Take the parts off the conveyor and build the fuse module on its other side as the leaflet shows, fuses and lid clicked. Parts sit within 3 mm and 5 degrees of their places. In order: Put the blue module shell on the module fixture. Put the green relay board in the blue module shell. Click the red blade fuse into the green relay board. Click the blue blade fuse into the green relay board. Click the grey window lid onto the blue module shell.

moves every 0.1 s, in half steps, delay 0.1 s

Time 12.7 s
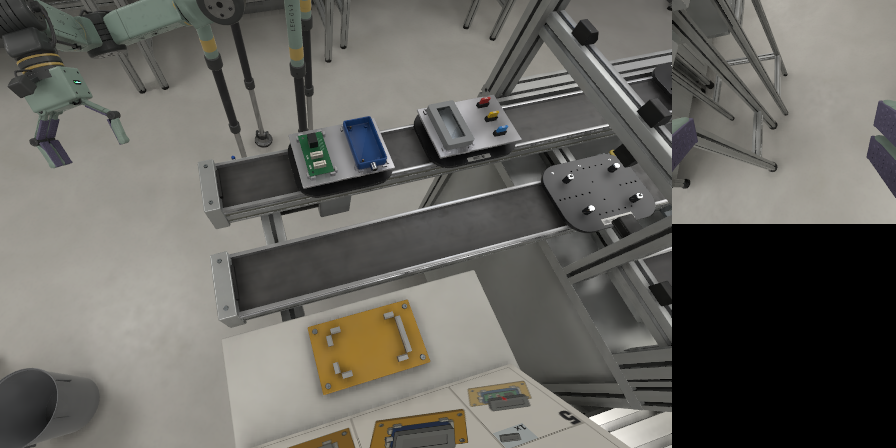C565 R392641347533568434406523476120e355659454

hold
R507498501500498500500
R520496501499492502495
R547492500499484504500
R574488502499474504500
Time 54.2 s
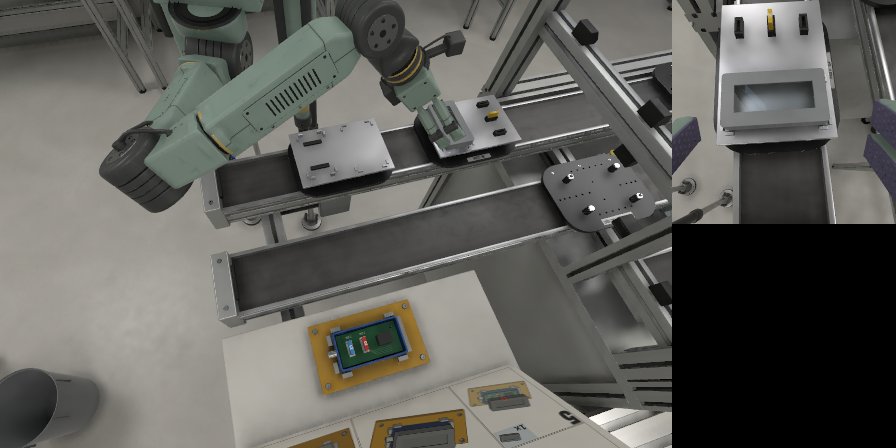C565 R557620360562577515522501403117e443608318

R544504519500492497500e547506497
R527504512
R513502506
hold
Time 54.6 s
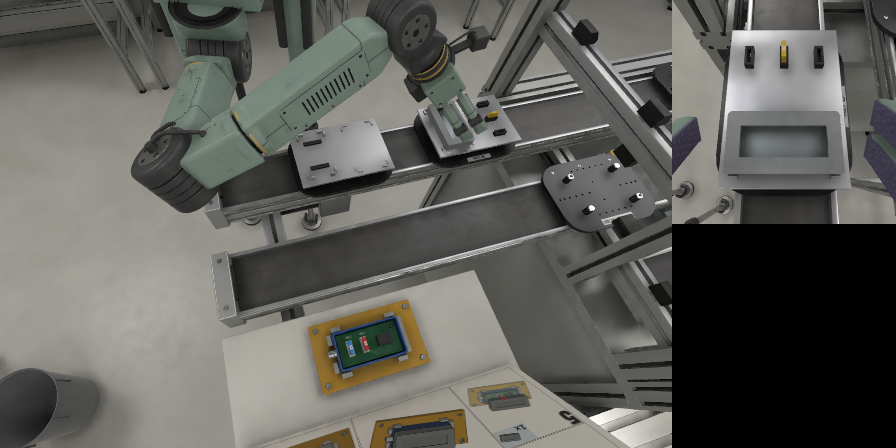C565 R564621363562576517526500403117e450609317

hold
hold
R498510499
R497520500
R498532499500498500500
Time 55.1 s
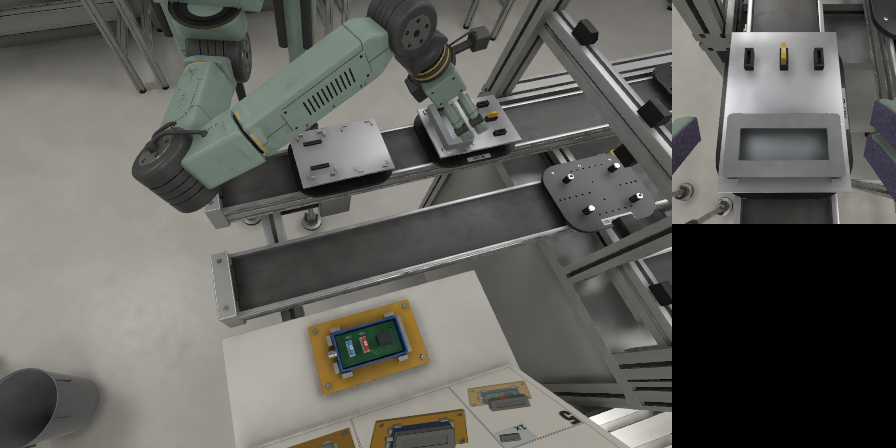C565 R564622363562576517526500403117e449610317

R500540500
R500534500
R500520500
R499508502
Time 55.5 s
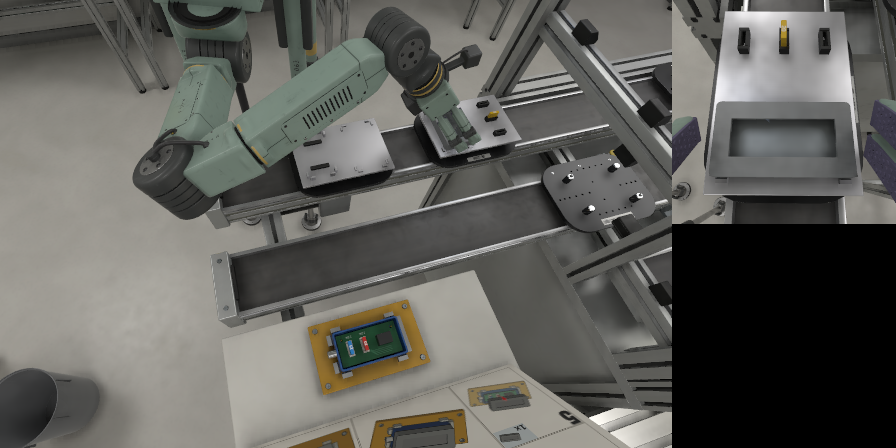C565 R564629363562576517527500404117e449613316

hold
hold
R500500500500500500474
hold
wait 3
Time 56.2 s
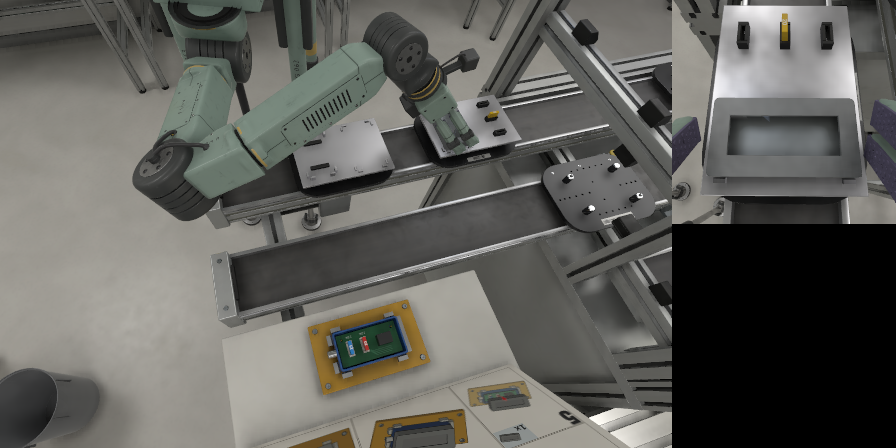C565 R564630363562576517527500404117e448613316

hold
hold
hold
hold
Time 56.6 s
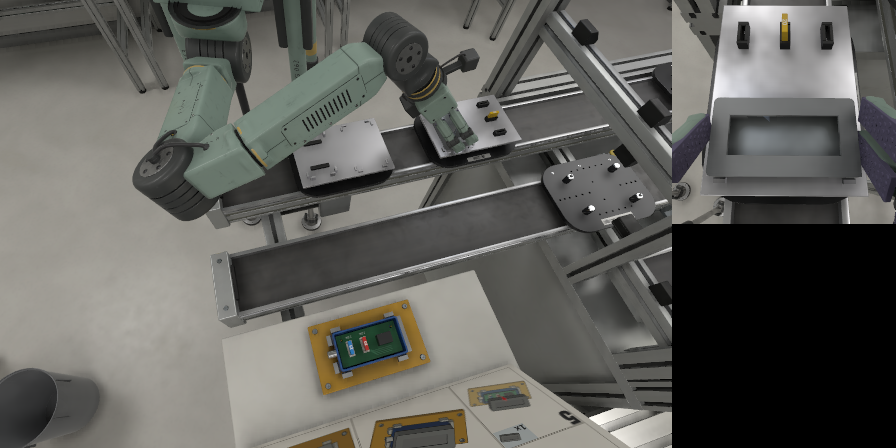C565 R564630363562576517527500404104e448613316

hold
hold
hold
R500488500
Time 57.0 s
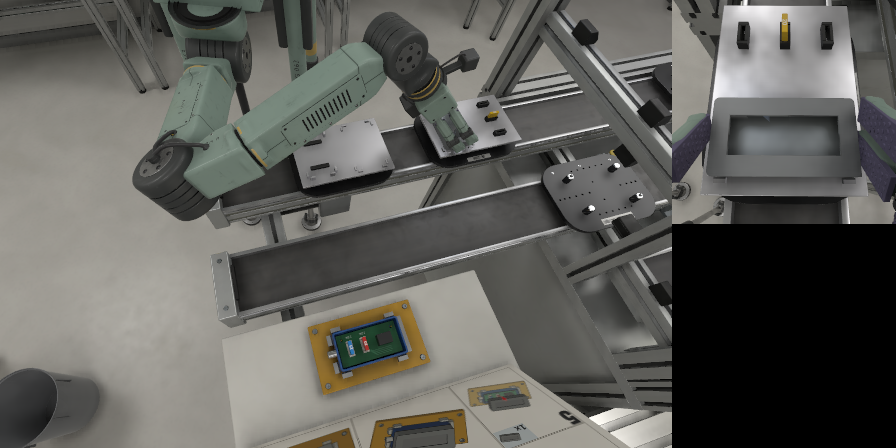C565 R564630363562576517527500404103e448613316

R500472497500502500500
R495452488500506500500
R486442470500514500500
R469462435500530500500
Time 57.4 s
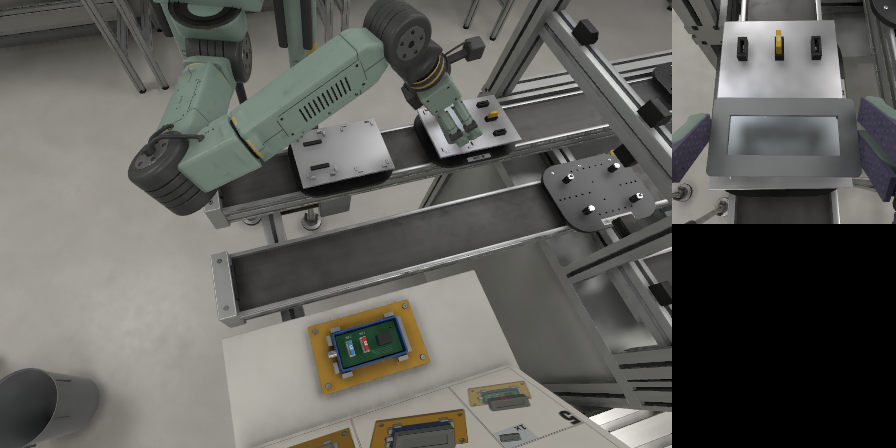C565 R562621360563576514521500402103e447608318

R454490405500544500500
R448506391500552500500e424492510
R446508387500554500500
R447506388500554500500
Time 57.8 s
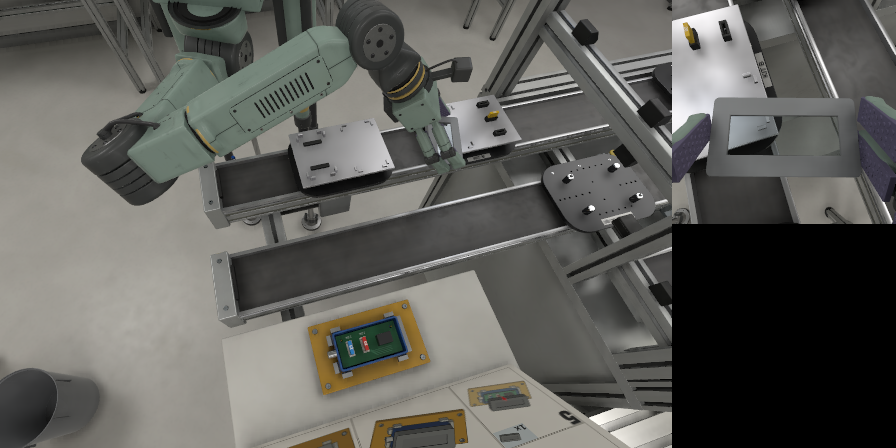C565 R552620338564576491486501401103e431606320

R446506387500554503500
R446506390499552502500
R448508391499552502500
R446506390499554502500
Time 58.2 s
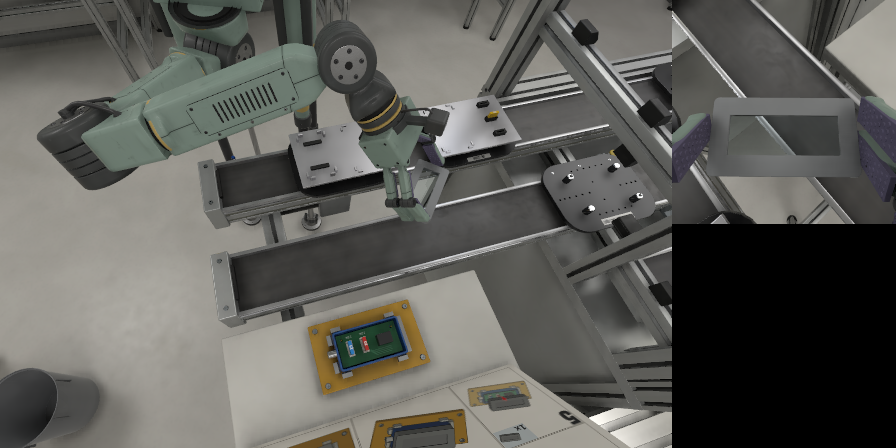C565 R540622314555577467448501414103e420601324

R446506390499554502500e481482513
R445506391500552500500
R446506393500552500500
R446506393499552502500e505486504
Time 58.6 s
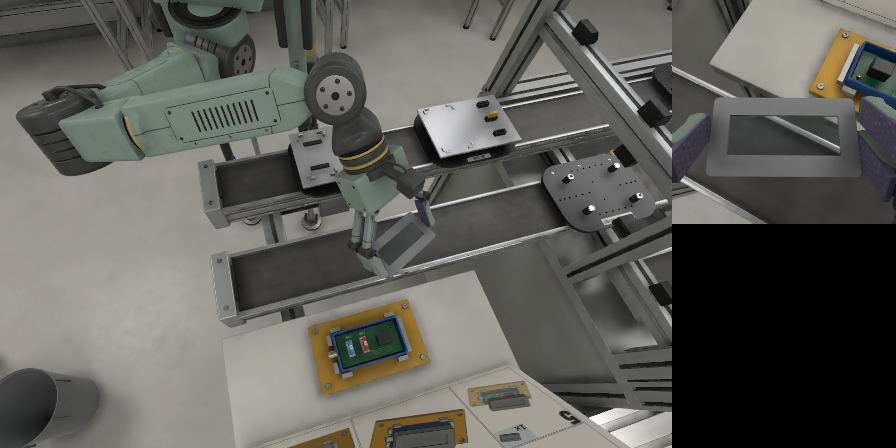C565 R528623289538577449419501442103e417597326

R452504405499546502500e516512490
R459504419499540502500e519518487
R470506436499532502500
R481502458497522500500
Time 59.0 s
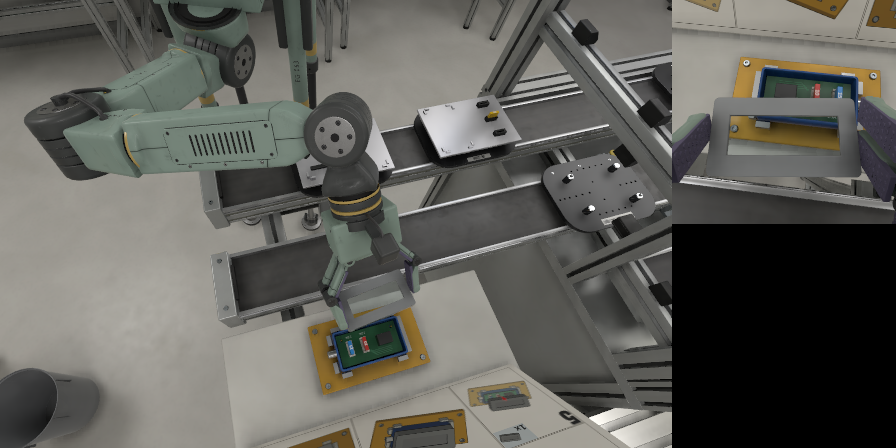C565 R519624271520577440405501469103e420599325

R490500478498512499500
R495500491
R500500497
hold
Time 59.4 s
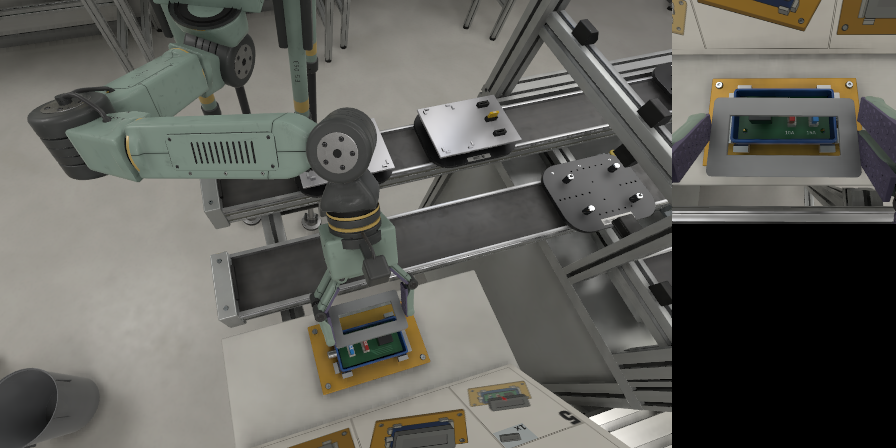C565 R518624268518577438403501474103e421599325

hold
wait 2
R502504491
R505510481
R510518469499500502500
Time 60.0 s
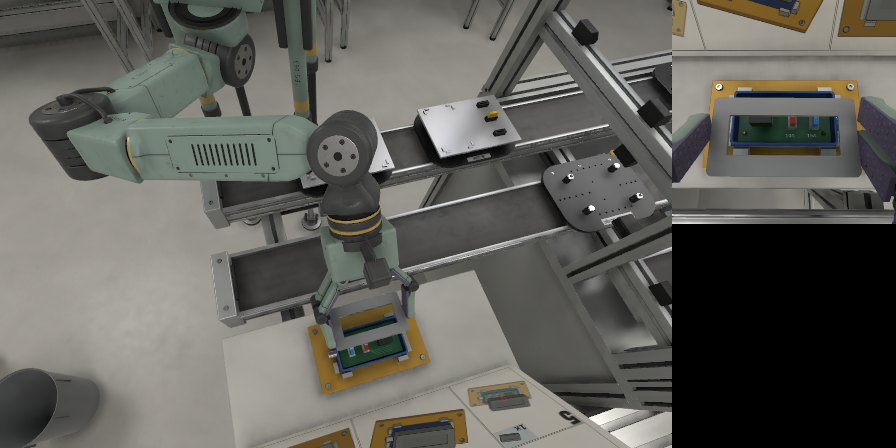C565 R518625266518577438404501474103e422600324

R509524464
R506526477
R502524491
R500520500
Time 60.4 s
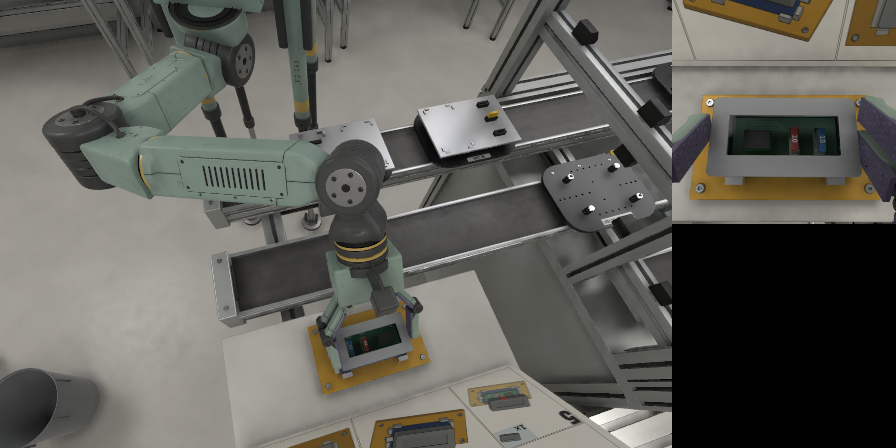C565 R520631261517576438404500474103e424602322

R499516502
R500516500
R500516500
R500522500
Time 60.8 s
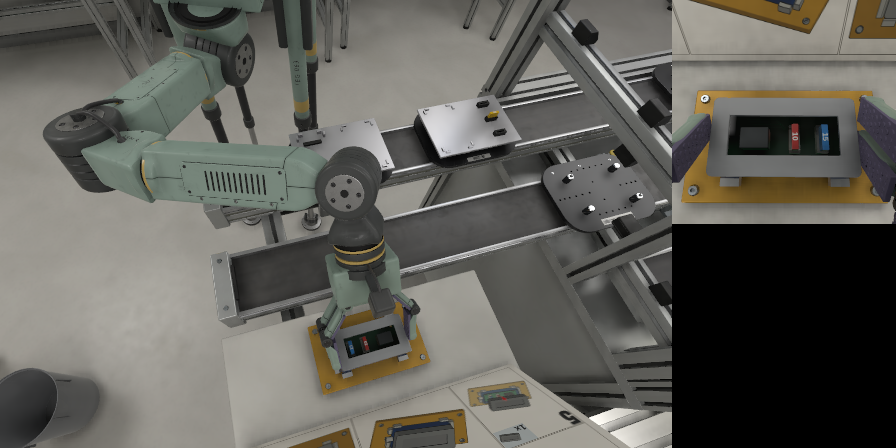C565 R520633261517576437404500474103e423603322

R500526500
hold
hold
R500516500
R500506500
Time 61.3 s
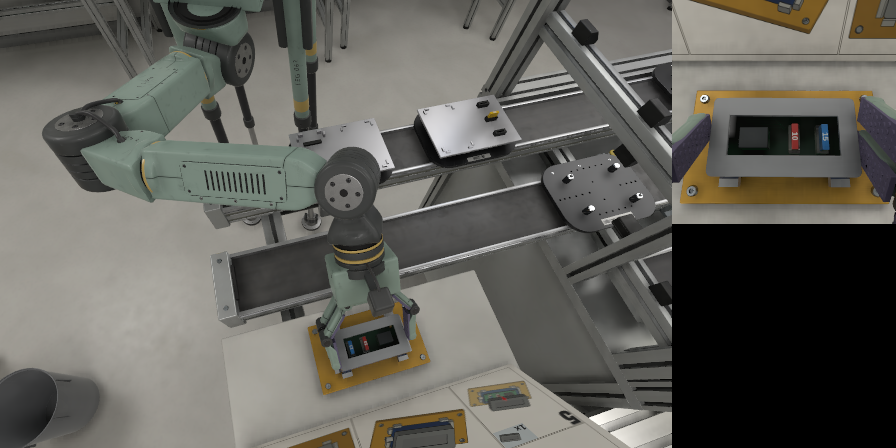C565 R520633261518575437404500474103e423603322

R500498500
R500492500
hold
R502494501
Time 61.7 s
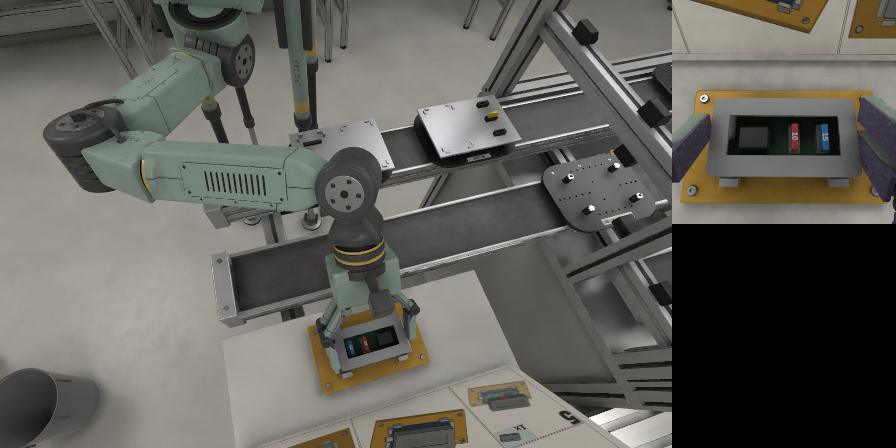C565 R519632261517576438404500474103e423603322

hold
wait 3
R500502500
R500506500500500500514
R500506500502500501513
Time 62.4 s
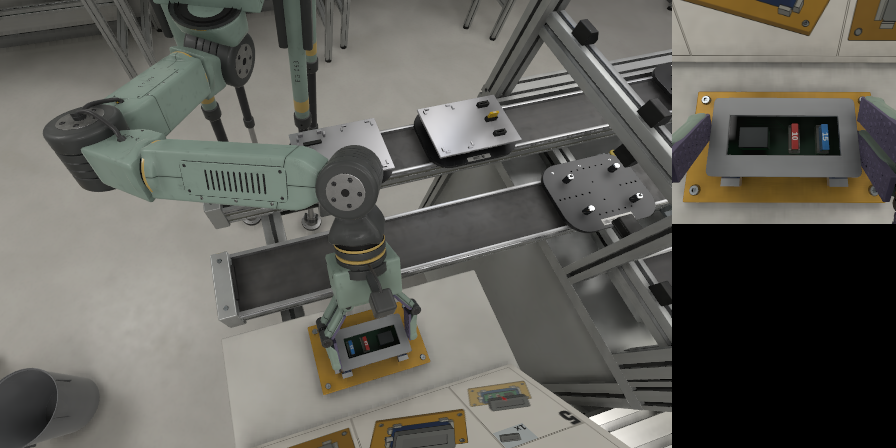C565 R520632261517576438404500474103e423603322

hold
hold
hold
hold
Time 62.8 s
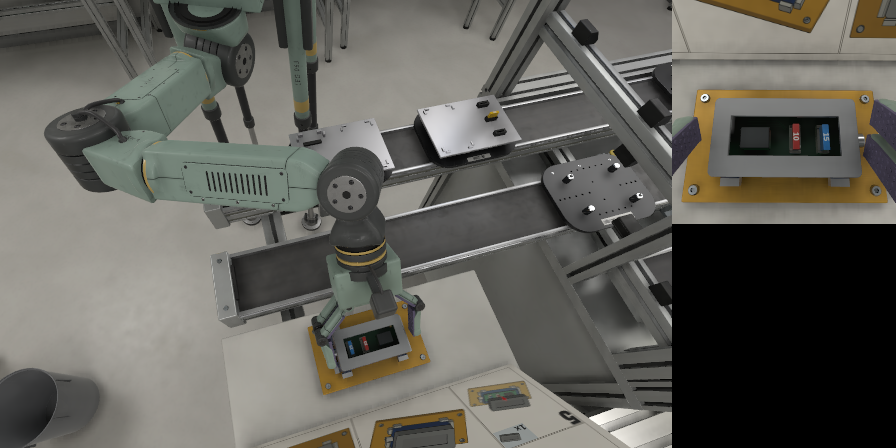C565 R520633261517577438404500474116e424603322

hold
R500492500
R500478500
R499458502
R498442509498500499500
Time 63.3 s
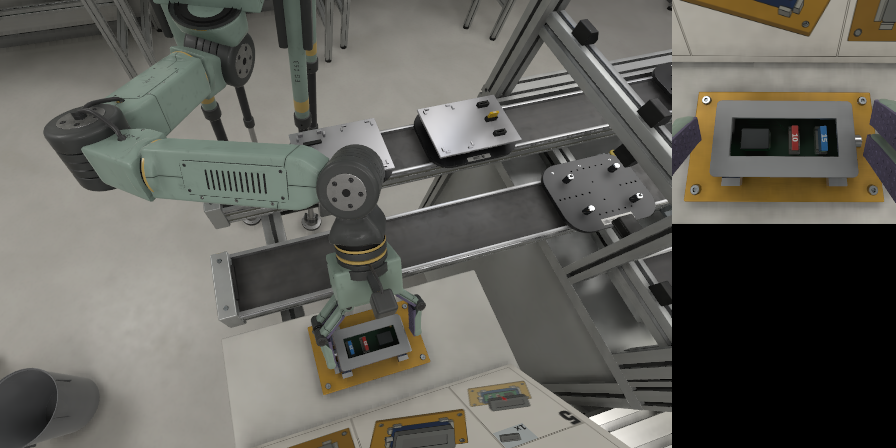C565 R520630261517577438404500474116e424601323

R492438532497500497500
R484442557494500498504e477484512
R482450568493500499500e471490513
R482458568491500498500e472486515
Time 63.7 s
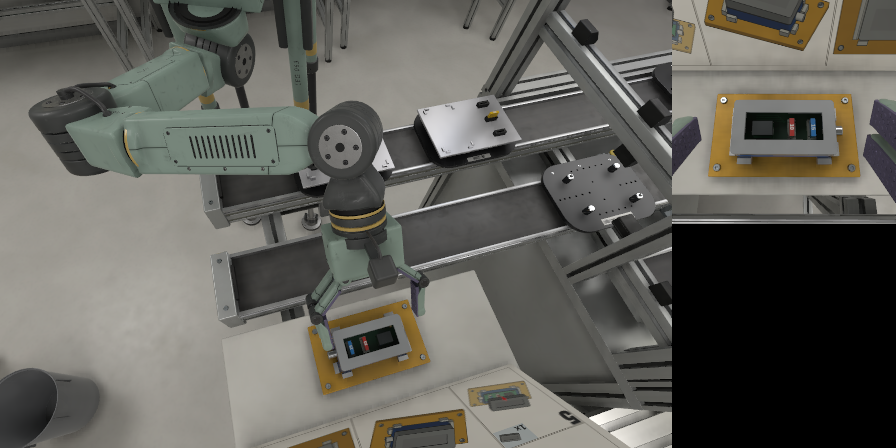C565 R518618268518575436404500474116e422597325

R485468558
R487476544496500499500
R491484529
R496490517
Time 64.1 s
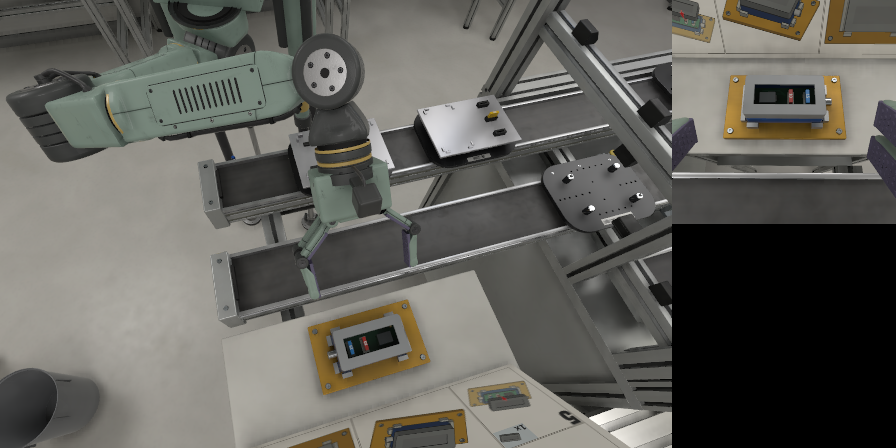C565 R514610280519571432404500473120e417594328

R499496507500500500500
R500500503
hold
hold
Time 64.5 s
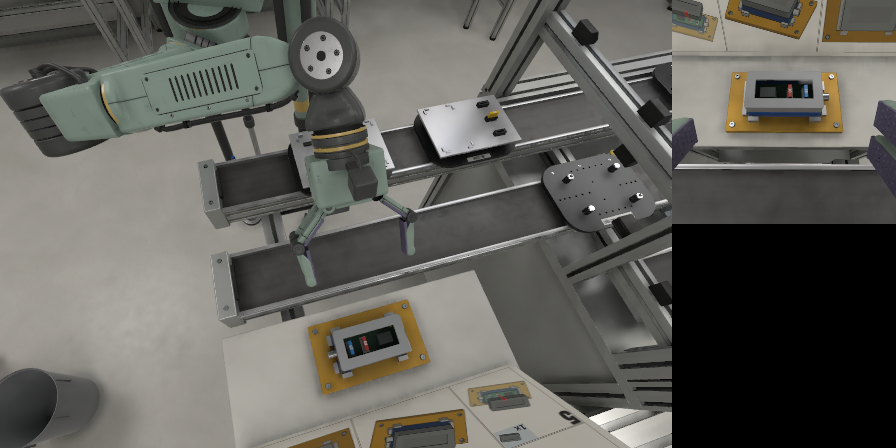C565 R514609282519571432404500474120e416593329

hold
hold
hold
hold
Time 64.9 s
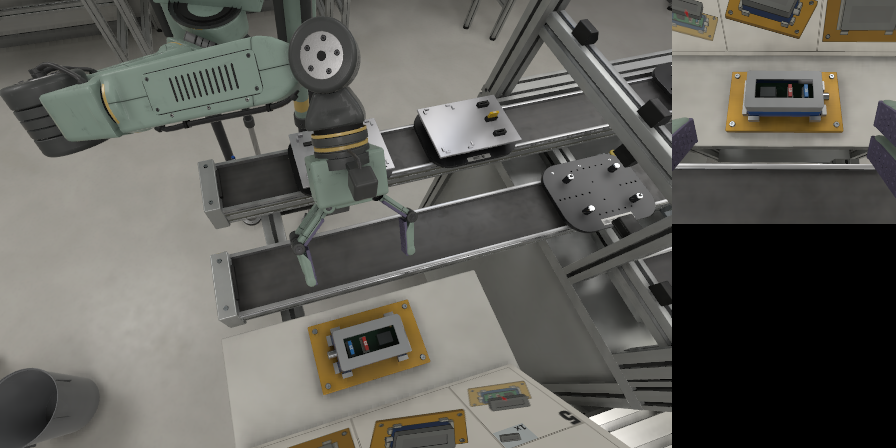C565 R514609283519571432404500474120e416593329

hold
hold
